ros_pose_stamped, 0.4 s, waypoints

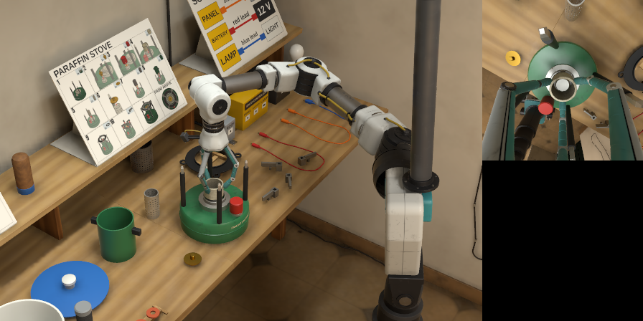R 572 -220 146, 0 0 -100, -37 -93 0, 52, tips 0 -31 199, 29 17 199, -28 16 199. Base. Camera 250 1509 1534, 11 -80 -59, -99 -15 2
pose: {position: {x: 0.5716, y: -0.2205, z: 0.1460}, orientation: {x: -0.982, y: 0.187, z: 0.001, w: 0.002}}
gripper: {position: 0.0519}
thumb: {thumb_x: 0.0000, thumb_y: -0.0314, thumb_z: 0.1990}
index: {index_x: 0.0287, index_y: 0.0165, index_z: 0.1992}
middle: {middle_x: -0.0281, middle_y: 0.0164, middle_z: 0.1994}
base: {forward: 0.0000, left: 0.0000, turn_left: 0.000}

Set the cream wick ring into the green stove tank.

pose: {position: {x: 0.5707, y: -0.2204, z: 0.1368}, orientation: {x: -0.982, y: 0.191, z: 0.003, w: -0.007}}
gripper: {position: 0.0372}
thumb: {thumb_x: 0.0000, thumb_y: -0.0185, thumb_z: 0.1963}
index: {index_x: 0.0116, index_y: 0.0068, index_z: 0.1944}
middle: {middle_x: -0.0096, middle_y: 0.0069, middle_z: 0.1944}
base: {forward: 0.0000, left: -0.0001, turn_left: 0.000}
